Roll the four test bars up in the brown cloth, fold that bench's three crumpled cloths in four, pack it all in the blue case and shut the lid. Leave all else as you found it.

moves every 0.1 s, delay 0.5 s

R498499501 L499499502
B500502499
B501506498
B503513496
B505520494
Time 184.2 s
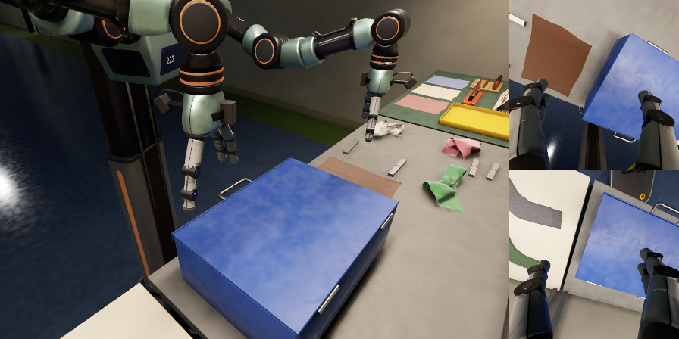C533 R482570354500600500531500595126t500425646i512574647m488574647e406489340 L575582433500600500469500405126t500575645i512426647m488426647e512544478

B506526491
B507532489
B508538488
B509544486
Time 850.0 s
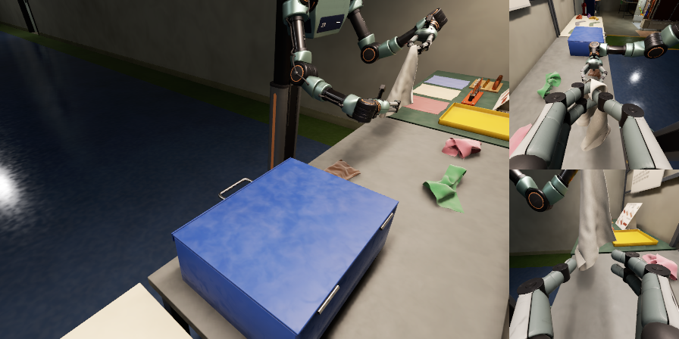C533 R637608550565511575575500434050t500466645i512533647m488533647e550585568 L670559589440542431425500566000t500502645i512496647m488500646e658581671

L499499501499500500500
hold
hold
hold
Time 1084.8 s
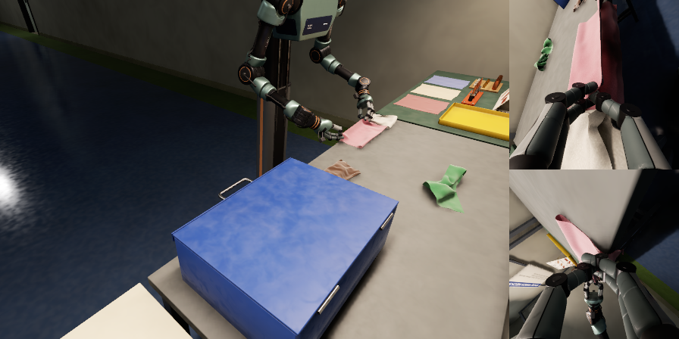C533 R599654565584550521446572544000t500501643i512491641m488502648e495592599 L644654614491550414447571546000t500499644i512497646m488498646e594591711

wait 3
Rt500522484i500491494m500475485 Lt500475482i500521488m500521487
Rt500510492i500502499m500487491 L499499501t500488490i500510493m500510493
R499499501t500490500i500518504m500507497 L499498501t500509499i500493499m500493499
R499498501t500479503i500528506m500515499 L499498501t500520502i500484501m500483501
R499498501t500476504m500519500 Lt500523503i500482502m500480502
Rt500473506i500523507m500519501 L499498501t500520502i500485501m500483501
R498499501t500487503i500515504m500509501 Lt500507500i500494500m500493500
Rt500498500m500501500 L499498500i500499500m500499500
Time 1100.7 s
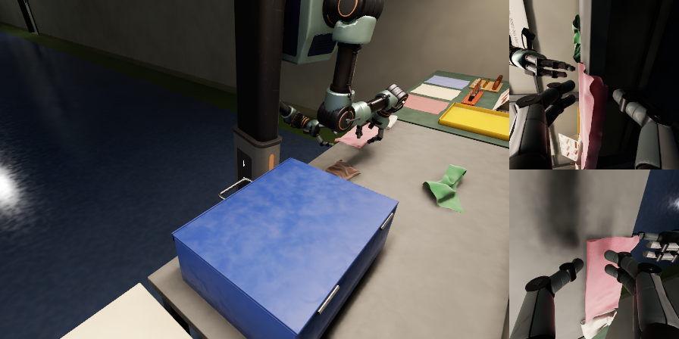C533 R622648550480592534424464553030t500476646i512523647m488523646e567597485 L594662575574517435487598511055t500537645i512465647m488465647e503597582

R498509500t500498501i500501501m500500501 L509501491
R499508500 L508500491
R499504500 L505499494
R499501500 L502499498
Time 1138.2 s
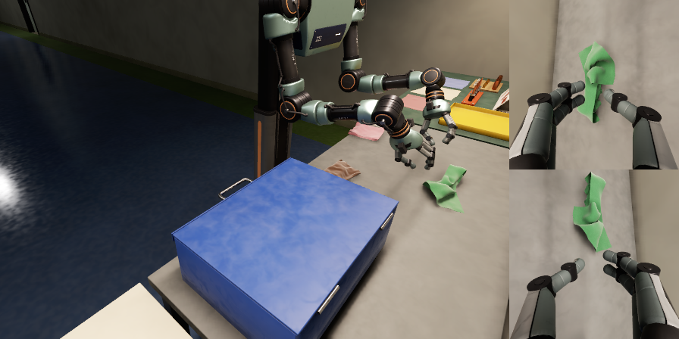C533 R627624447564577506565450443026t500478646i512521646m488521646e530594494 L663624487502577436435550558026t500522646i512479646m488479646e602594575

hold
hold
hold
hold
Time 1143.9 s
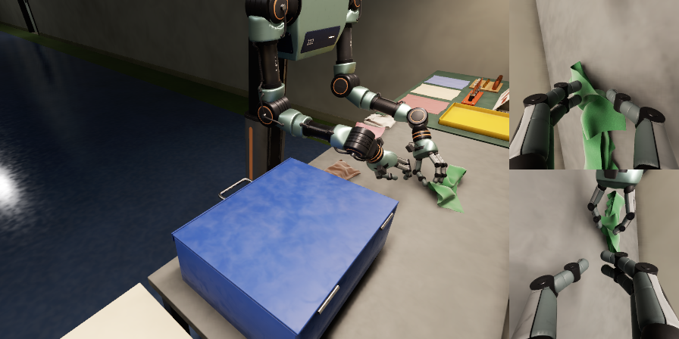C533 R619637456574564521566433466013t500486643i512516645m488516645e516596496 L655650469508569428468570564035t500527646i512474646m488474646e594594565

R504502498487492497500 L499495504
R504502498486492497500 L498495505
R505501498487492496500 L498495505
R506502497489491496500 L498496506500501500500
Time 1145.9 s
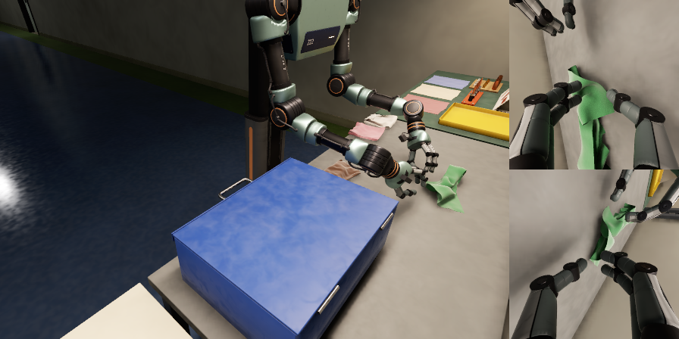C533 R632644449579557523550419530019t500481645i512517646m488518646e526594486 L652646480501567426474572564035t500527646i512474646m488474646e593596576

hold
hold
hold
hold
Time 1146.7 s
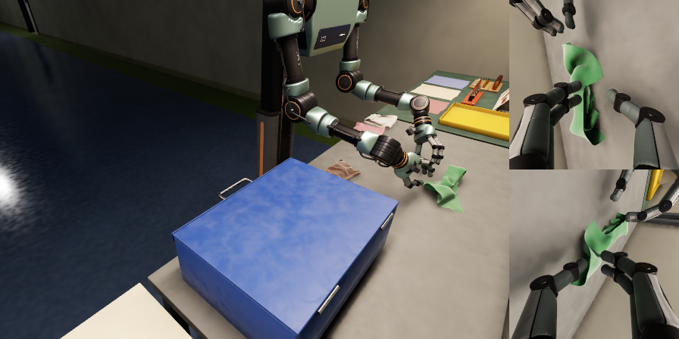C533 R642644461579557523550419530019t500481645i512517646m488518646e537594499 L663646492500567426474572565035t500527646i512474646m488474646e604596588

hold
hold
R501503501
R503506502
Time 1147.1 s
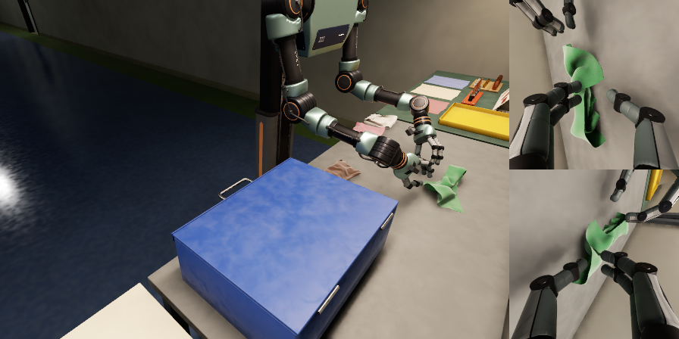C533 R644644463578558523550419530019t500481645i512517646m488518646e537594499 L664647493500567425474572564035t500527646i512474646m488474646e605596589

R503508502
R502508502
R502507502
R504506501
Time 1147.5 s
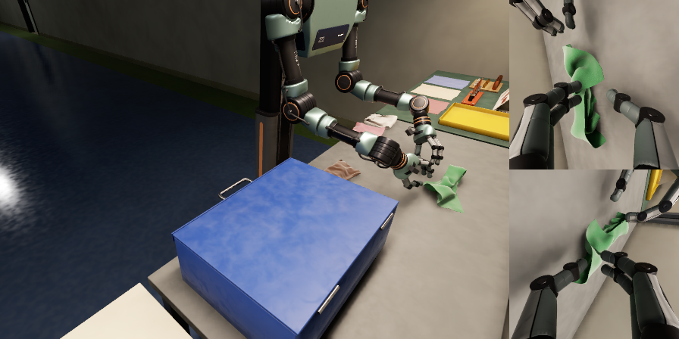C533 R643644462579557523550419530019t500481645i512517646m488518646e538594499 L664646492500567426474572564035t500527646i512474646m488474646e605596589

R505505501
R507504502
R507503503
R508502503
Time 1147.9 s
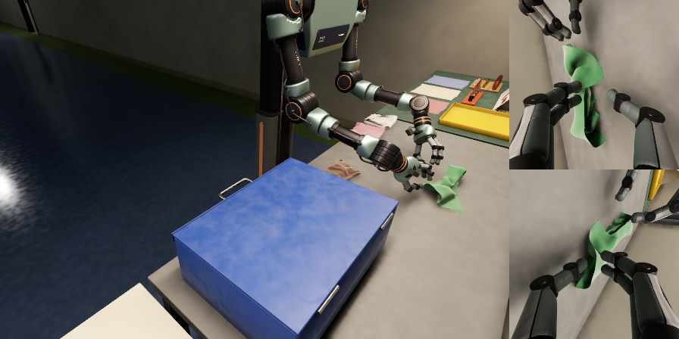C533 R645648463579557523550419530019t500481645i512517646m488518646e539594499 L664647493500567425474572564035t500527646i512474646m488474646e605596589

R508500502
R508499502
R508499502
R509499502
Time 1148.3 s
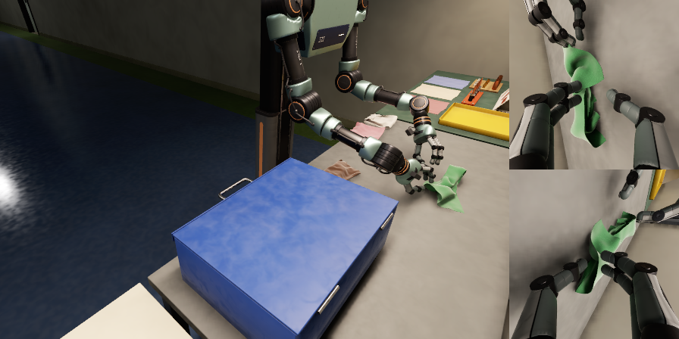C533 R648650463579557523550419530019t500481645i512517646m488518646e542593498 L664646493500567425474572564035t500527646i512474646m488474646e605596589

R509499503
R508499503
R504498502
hold
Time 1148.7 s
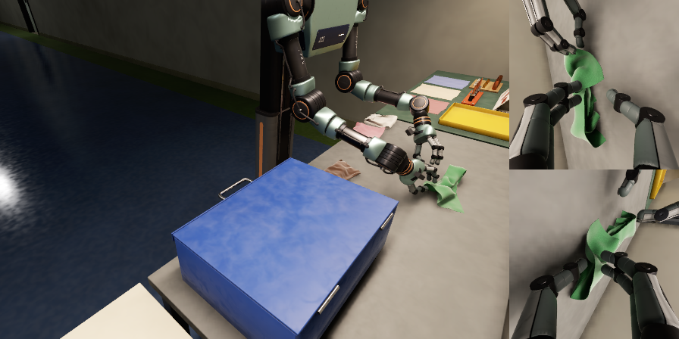C533 R651650464579557523550419530019t500481645i512517646m488518646e546592497 L664646493500567425474572564035t500527646i512474646m488474646e605596589

R499499501
hold
Rt500504500i500497500m500497500
R499500500t500505500i500496500m500496500
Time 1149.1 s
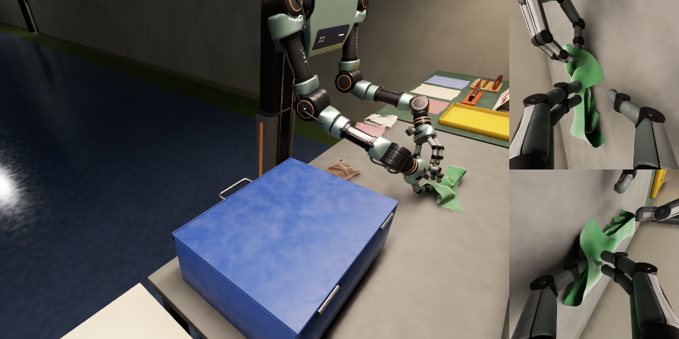C533 R655650465579557523550419530019t500481645i512517646m488518646e548590497 L664647493500567425474572564035t500527646i512474646m488474646e605596589

R498500499
R498501499t500505500i500496500m500496500
R498501500t500505500i500496500m500496500
Rt500505500i500496500m500496500
R498500500t500505500i500496500m500496500
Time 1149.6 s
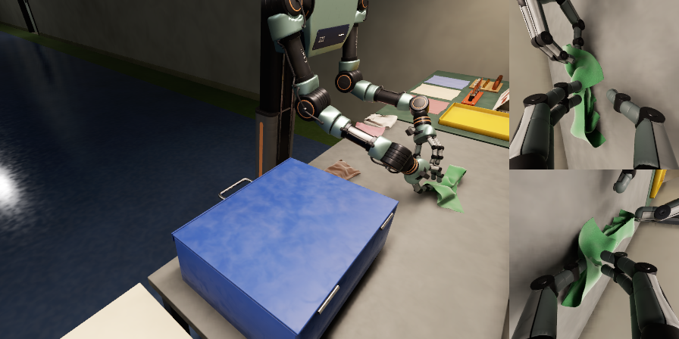C533 R655650465579557523550419530015t500484645i512516646m488516646e548590497 L664646493500567425474572564035t500527646i512474646m488474646e605596589

Rt500505500i500496500m500496500
Rt500505500i500496500m500496500
R499499501t500505500i500496500m500496500
Rt500505500i500496500m500496500
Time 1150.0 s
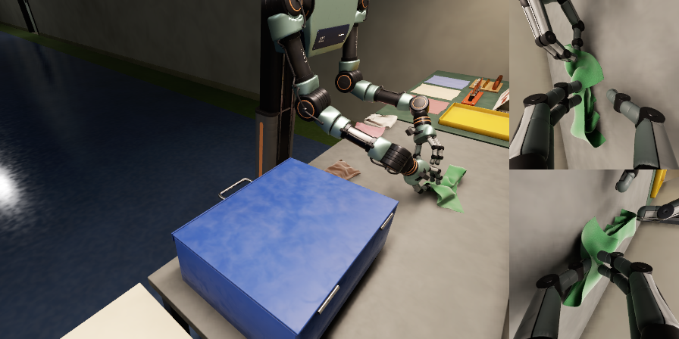C533 R655651465579557523550419530004t500490645i512511646m488511646e548590496 L664646493500567425474572564035t500527646i512474646m488474646e605596589

Ri500495500m500495500
Rt500502499i500494499m500494499
Ri500493499m500493499
Rt500510496i500493497m500493497
Rt500522488i500486492m500485492
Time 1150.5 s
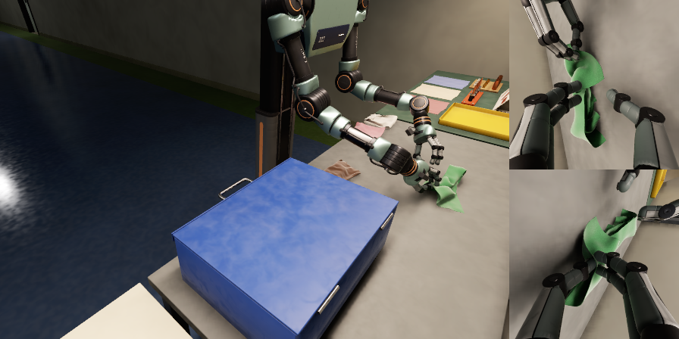C533 R654651465579557523550419530000t500495647i512507647m488508647e548590496 L664646493500567425474572564035t500527646i512474646m488474646e605596589

Rt500532480i500478487m500477487 Lt500496500i500504500m500504500
R499495500505503500500t500533477i500475485m500475485 L498499501t500495500m500505500
R499490500510505500500t500531478 L497499502t500495500i500504500
R498488501512506501500i500476486 L497499502t500495500i500504500m500505500
R498488501512506501500 L497499502t500499500i500500501m500500501
R498488501512506500500 L497499502t500493498i500504499m500505499
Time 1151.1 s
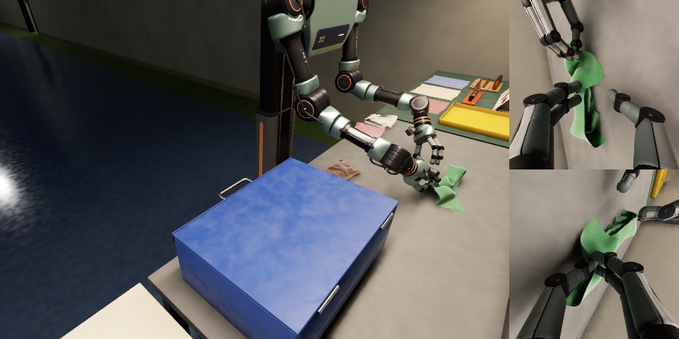C533 R654651465579557523550419530000t500497646i512505647m488505647e548590496 L664646493500567425474572564034t500526646i512475646m488475646e605596589

R499488500512507500500 L497499502t500499500i500503500m500502500
R499489500512506500500 L497498502t500495499i500504499m500505499
R499489500511506500500 L497498502t500502501i500501501m500500501
R499492500507504500500t500529479
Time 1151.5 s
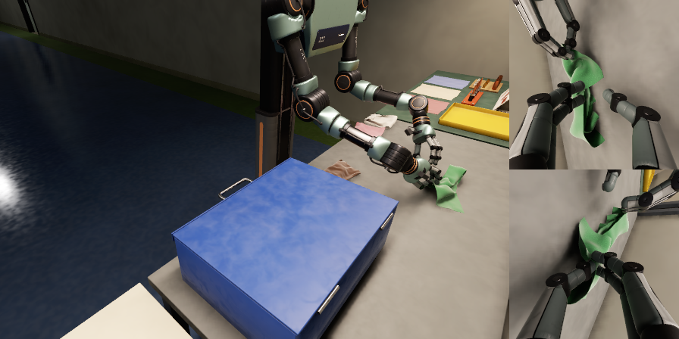C533 R654647465580555525553416513000t500498645i512504646m488505647e547591496 L663647493500567425474572564024t500520646i512479646m488480647e604596589

Lm500499500
R499499501 Lt500501500
hold
hold
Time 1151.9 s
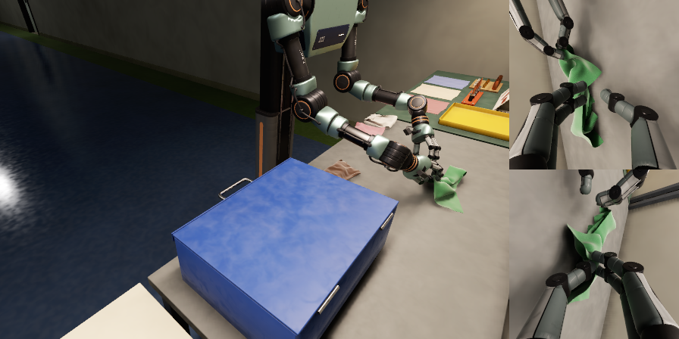C533 R654643465582550527554416494000t500498645i512504646m488504646e546592496 L662646494500567425474572564017t500517645i512482646m488483646e603596590

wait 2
R497488500504502503500 L500486503500500505500
R495478500507504506500 L501473506500500509500
R494473501508504507500 L502466507500500511500
R494473501508504507500 L502467507501500512500
R495473500508504507500 L502467506501500512500
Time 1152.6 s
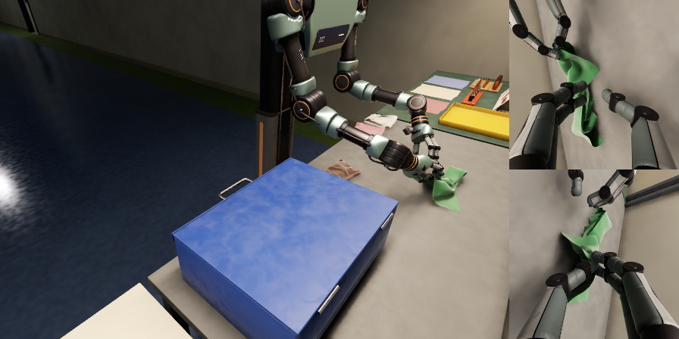C533 R654642465582550527554416491000t500498645i512504646m488504646e545592497 L662646494500567425474572564020t500519645i512482647m488482646e603596590

R495474500508504507500 L502467506500500511500
R495473500508504506500 L502467506500500511500
R494473500508504506500 L502467506500500512500
R494473500508504507500 L501467505500500512500
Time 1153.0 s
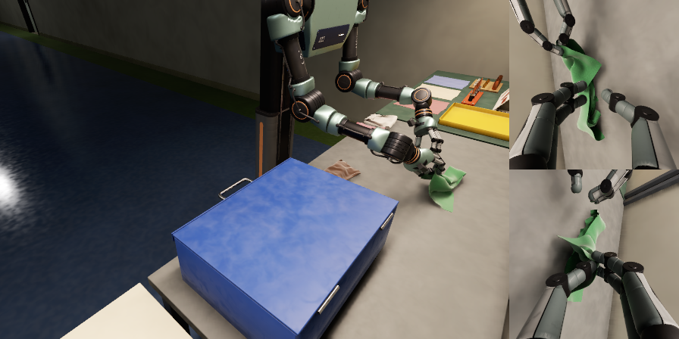C533 R652636465580553528559421483000t500499645i512504646m488504646e544592498 L662638496494566426467569564020t500519645i512482647m488482646e606596592

R493471501508504507500 L500468504500500511500
R493468501507504506500 L500468503500500510500
R492468501507503506500 L499468502500500510500
R492468501507503506500 L499467502500500511500
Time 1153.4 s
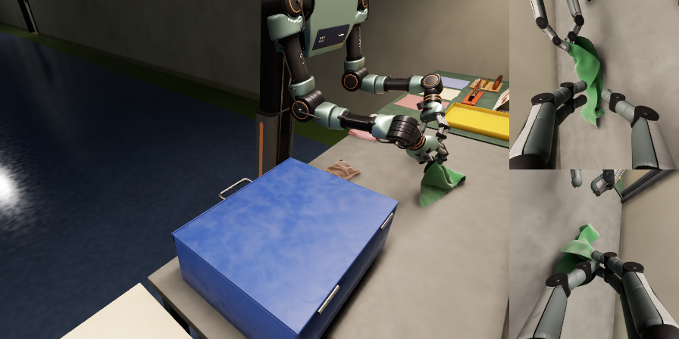C533 R650623464576558529565431469000t500499645i512504646m488504646e545592499 L663622498481565426454561565020t500519645i512482647m488482646e616595595

R492468501507504506500 L499468501500500511500
R492467501507504506500 L499468501500500510500
R491467501508503506500 L499468501500500510500
R491466500508503506500 L499468502500500510500
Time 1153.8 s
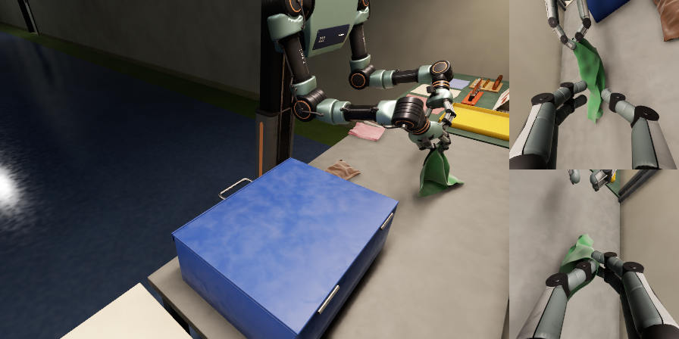C533 R647611465572562531569441458000t500499645i512504646m488504646e547591497 L664609500472561426445553565020t500519645i512482647m488482646e624593595

R491468501507504506500 L498468501500500510500
R492467501507504506500 L498468501500500510500
R492467501507504506500 L498467501500500510500
R491467501507503506500t500528480 L499468501500500510500
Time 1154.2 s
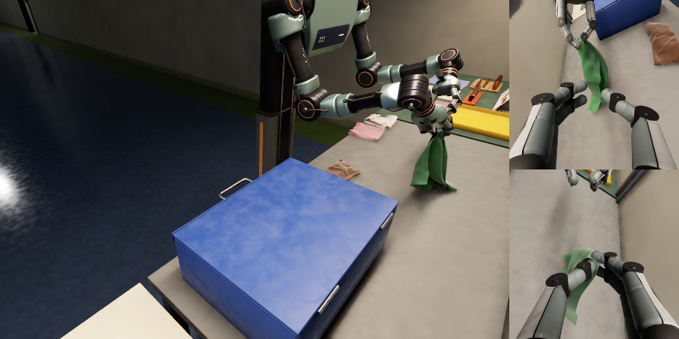C533 R644598465568565534572452449000t500499645i512504646m488504646e550589494 L663596500463557426437543565020t500519645i512482647m488482646e631590595

R492469501507503506500 L499471501500500510500
R494481500505502504500 L499482501
L499492501
R498499501 L498498501
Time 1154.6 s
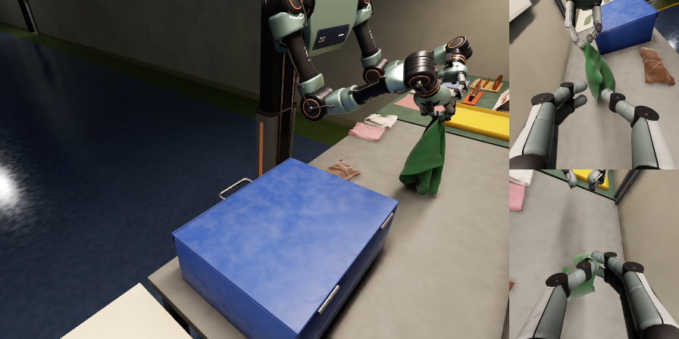C533 R641585465564567537572464441000t500499645i512504646m488504646e554586489 L663583501455551426432534565020t500519645i512482647m488482646e638586594

hold
R499499501
hold
hold
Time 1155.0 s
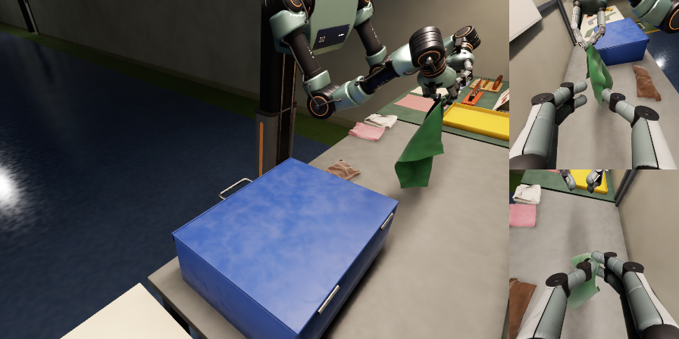C533 R638575465561569540572474435000t500499644i512504646m488504646e556584484 L663573501450546426428526565020t500519645i512482647m488482646e642584593

hold
hold
hold
hold
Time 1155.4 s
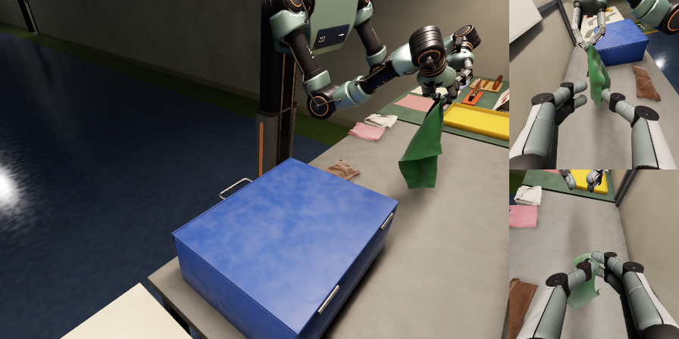C533 R638575466561568541572474436000t500499644i512504646m488504646e556584484 L663573501450546426428526565020t500519645i512482647m488482646e642584593

hold
hold
hold
hold
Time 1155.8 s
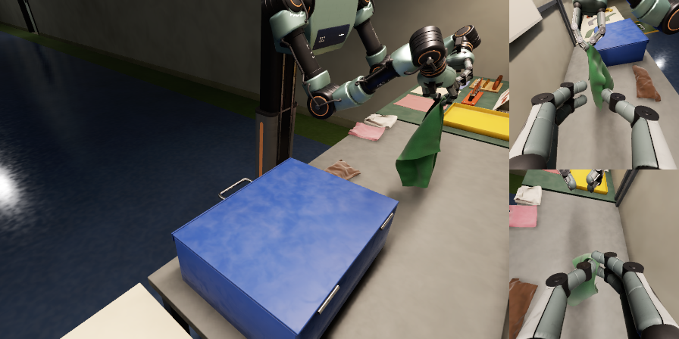C533 R638575465561568541572474436000t500499644i512504646m488504646e556584484 L663573501450546426428526565020t500519645i512482647m488482646e642584593

hold
hold
hold
hold
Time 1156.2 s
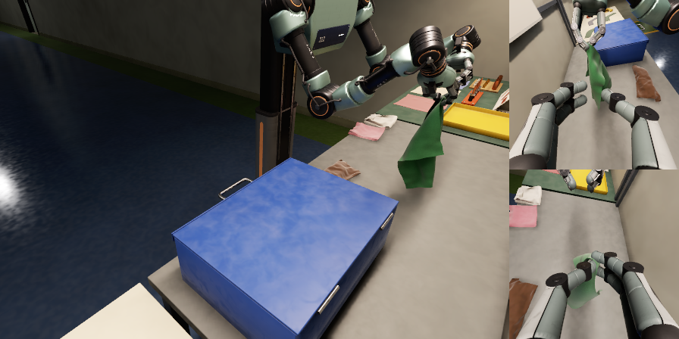C533 R638575465561568541572474436000t500499644i512504646m488504646e556584484 L663573501450546426428526565020t500519645i512482647m488482646e642584593

hold
hold
hold
hold
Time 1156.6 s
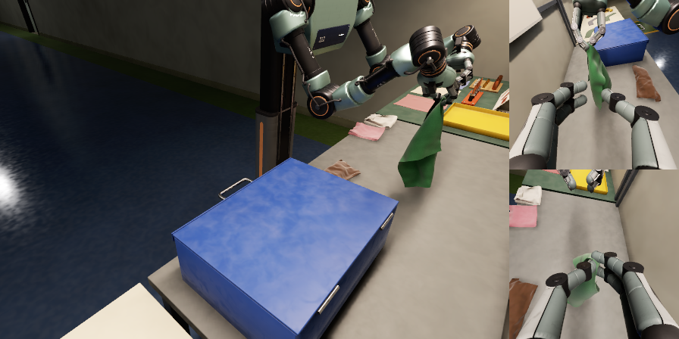C533 R638575465561568541572474436000t500499644i512504646m488504646e556584484 L663573501450546426428526565020t500519645i512482647m488482646e642584593

hold
hold
hold
hold
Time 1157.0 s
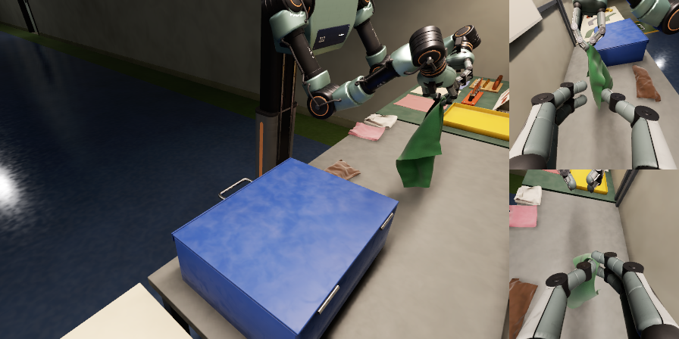C533 R638575465561568541572474436000t500499644i512504646m488504646e556584484 L663573501450546426428526565020t500519645i512482647m488482646e642584593

hold
hold
hold
hold
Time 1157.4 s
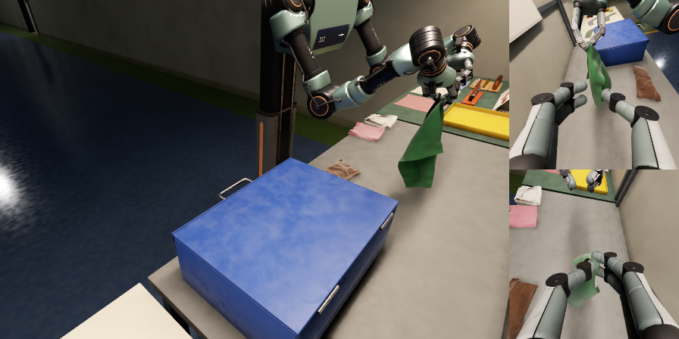C533 R638575465561568541572474436000t500499644i512504646m488504646e556584484 L663573501450546426428526565020t500519645i512482647m488482646e642584593

hold
hold
hold
hold
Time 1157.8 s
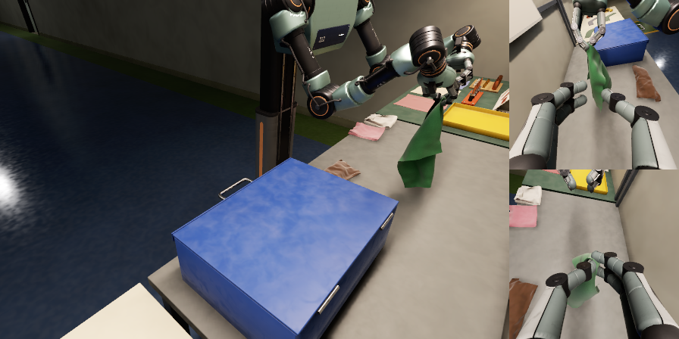C533 R638575465561568541572474436000t500499644i512504646m488504646e556584484 L663573501450546426428526565020t500519645i512482647m488482646e642584593

hold
hold
hold
hold
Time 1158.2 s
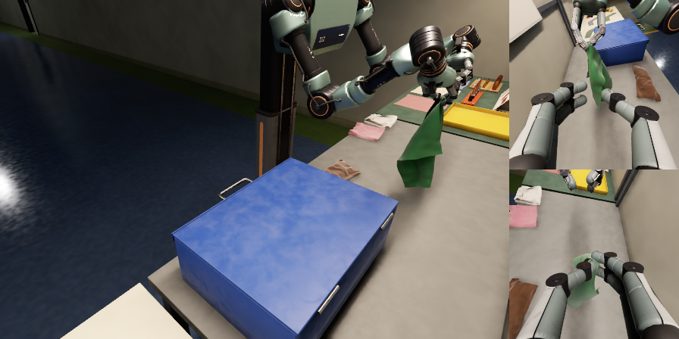C533 R638575465561568541572474436000t500499644i512504646m488504646e556584484 L663573501450546426428526565020t500519645i512482647m488482646e642584593

hold
hold
hold
hold
